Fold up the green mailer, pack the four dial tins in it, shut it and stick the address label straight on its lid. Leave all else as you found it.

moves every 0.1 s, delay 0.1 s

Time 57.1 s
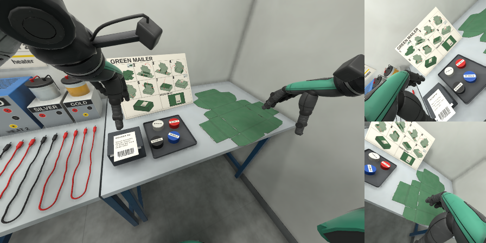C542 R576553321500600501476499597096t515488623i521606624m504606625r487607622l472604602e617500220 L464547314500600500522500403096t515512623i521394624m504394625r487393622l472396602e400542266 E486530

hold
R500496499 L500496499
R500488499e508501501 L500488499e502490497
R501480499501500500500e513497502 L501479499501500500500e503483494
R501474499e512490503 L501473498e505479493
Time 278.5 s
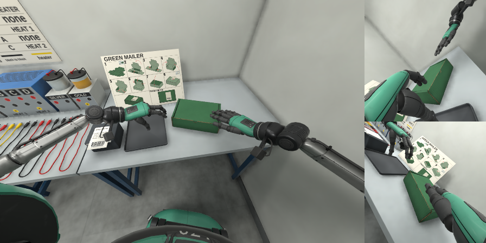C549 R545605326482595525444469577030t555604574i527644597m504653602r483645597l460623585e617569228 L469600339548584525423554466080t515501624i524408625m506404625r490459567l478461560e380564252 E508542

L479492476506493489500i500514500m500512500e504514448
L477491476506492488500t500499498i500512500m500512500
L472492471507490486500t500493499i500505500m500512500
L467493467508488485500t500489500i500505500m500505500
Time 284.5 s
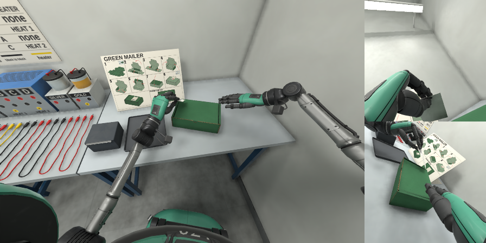C549 R565604357485598510421482558030t555604574i527644597m504653602r483645597l460623585e606569257 L493586362552532579493594466000t515460623i524450625m506448626r490457556l478458551e435605238 E508542

L551502494
L549502494498500500500e529499503
L540507496496500501500e520499503
L527511497495501502500
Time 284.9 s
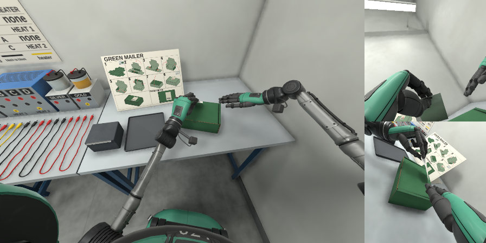C549 R566604357486599510420483558030t555604574i527644597m504653602r483645597l460623585e605569259 L515587360552535578493593464000t515460623i524450625m506448626r490457556l478458551e449606240 E508542

L513507498
L504502499
hold
hold
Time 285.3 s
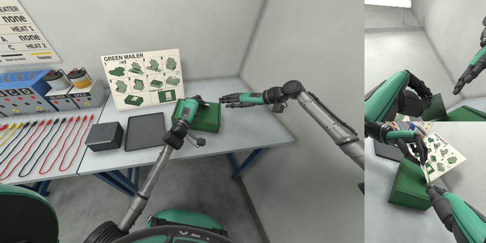C549 R566604357486599510420483558030t555604574i527644597m504653602r483645597l460623585e605569258 L520590359552538577491591460000t515460623i524450625m506448626r490457556l478458551e453605241 E508542

R497500501 L500506497498499498500
R493501502 L500511494497498496500
R500500500 L500500500500500500500
hold
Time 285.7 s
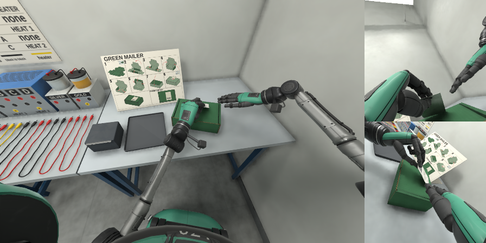C549 R564605357486599510420483558030t555604574i527644597m504653602r483645597l460623585e605569259 L520593358552539576495590458000t515460623i524450625m506448626r490457556l478458551e456605237 E508542

R502499499
hold
hold
R499499500 L500500499
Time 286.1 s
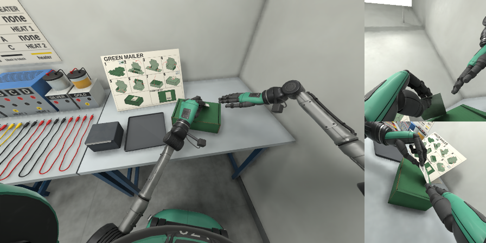C549 R565604357486599510420483558030t555604574i527644597m504653602r483645597l460623585e605569259 L520591359552538576492591459000t515460623i524450625m506448626r490457556l478458551e454605239 E508542

R496500500 L500504496497499500500
R492500500 L500509494493499499500
R488501500 L499512494492499499500
R486502501 L500512495493499500500
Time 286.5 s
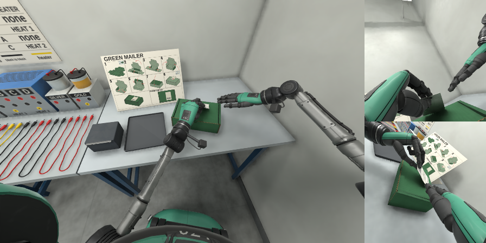C549 R563605357486599510421483558030t555604574i527644597m504653602r483645597l460623585e605569259 L520594357551543574494588453000t515460623i524450625m506448626r490457556l478458551e452606238 E508542

R486503502 L500512496493499500500
R485503503 L500511496494499499500
R479507504 L500506498496499499500
R474512505
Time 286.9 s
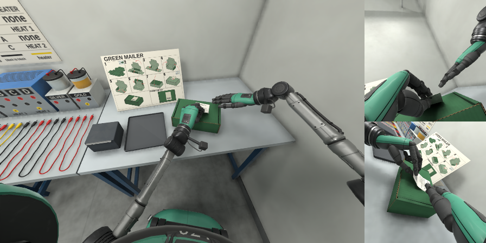C549 R556606358486599510420483558030t555604574i527644597m504653602r483645597l460623585e603570260 L520599355551549571495583445000t515460623i524450625m506448626r490457556l478458551e450606238 E508542

R480515504 L500500500
R490514502
R498510500
hold
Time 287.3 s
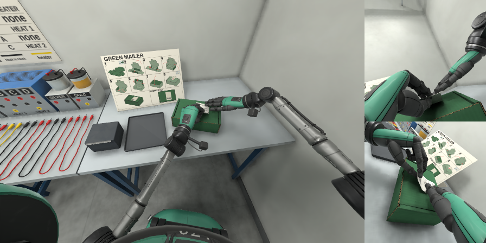C549 R549612360486599510420483558030t555604574i527644597m504653602r483645597l460623585e599573263 L520600355551550570495583444000t515460623i524450625m506448626r490457556l478458551e450606237 E508542

hold
hold
hold
hold
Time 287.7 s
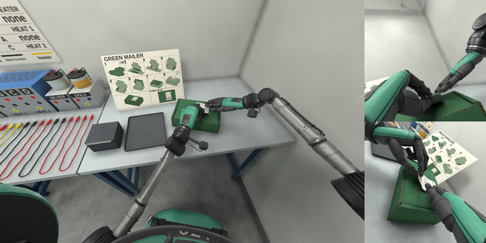C549 R550613360486599510420483558030t555604574i527644597m504653602r483645597l460623585e598573263 L520599355551550570495583445000t515460623i524450625m506448626r490457556l478458551e450606238 E508542

L500499500
L501499501t502490497i497508497
hold
L500499500
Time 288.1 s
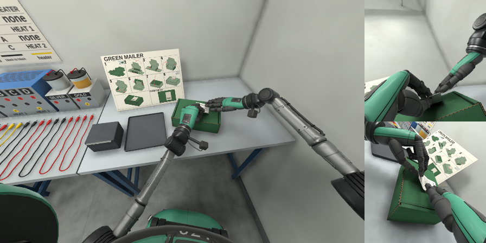C549 R550613360486599510420483558030t555604574i527644597m504653602r483645597l460623585e598573263 L520599355551550570495583444000t515460624i524450625m506448625r490457556l478458551e450606238 E508542

Lt502493498i498505498m500504498
hold
Li499505498e496500502
Le491500506
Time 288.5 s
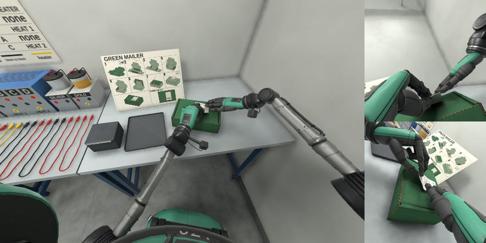C549 R550613360486599510420483558030t555604574i527644597m504653602r483645597l460623585e598573263 L520599355551550570495583445000t515460624i523450625m506448625r490457556l478458551e450606238 E508542

Le486500509
Le482500512
L499500500e477499516
Le472496521
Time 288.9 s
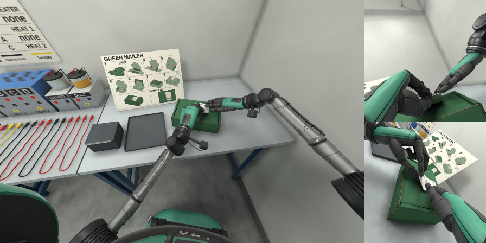C549 R550613360486599510420483558030t555604574i527644597m504653602r483645597l460623585e598573263 L520599355551550570495583444000t515460624i524450625m507448625r490457556l478458551e444606242 E508542

Le470493525
R500500501500498500500 L499500501500499500500e481495518
R499500502500495500500 L499501501500498498500t501491497i498506498e497499505
R500499504501493501500 L501501501499497496500t501493498i498505498e504501499
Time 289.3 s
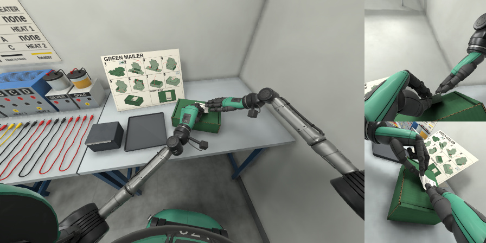C549 R550613360486599510419483556030t555604574i527644597m504653602r483645597l460623585e598573263 L520599356550549571496583445000t515460624i524450625m507448625r490457556l478458551e434604250 E508542

R500500504501493501500 L501501501499497496500
R500501503500495500500 Le502500500
L500500500500499499500m500503498
hold
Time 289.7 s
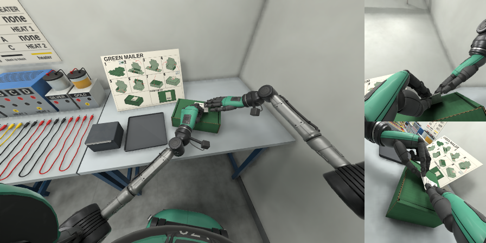C549 R550613362485598509415482549030t555604574i527644597m504653602r483645597l460623585e595573266 L520599356550548572502583444000t515460624i523450625m507448625r490457556l478458551e435604250 E508542

hold
hold
hold
R500503500
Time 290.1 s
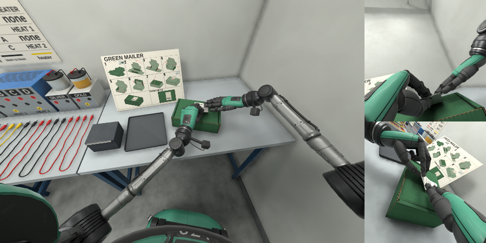C549 R550613362485598509415482549030t555604574i527644597m504653602r483645597l460623585e595572266 L520600356550548572503583444000t515460624i523450625m507448625r490457556l478458551e435604250 E508542

R500506500
R500510499
R500511499
R500508500
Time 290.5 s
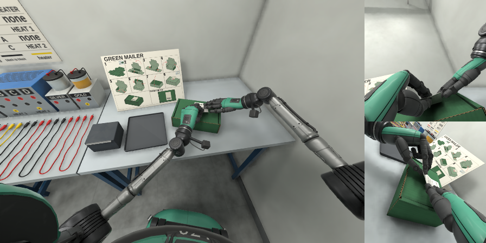C549 R550616362485598509415482549031t555604574i527644597m504655600r483645597l460623585e595573266 L520600356550548572503583444000t515460624i523450625m507448625r490457556l478458551e435604250 E508542

R500506500i499497503 L500500500
Rm501497504
Ri500497502
R500504499i500499500m500496505r499499501 Lt501494498i500503499m499503499
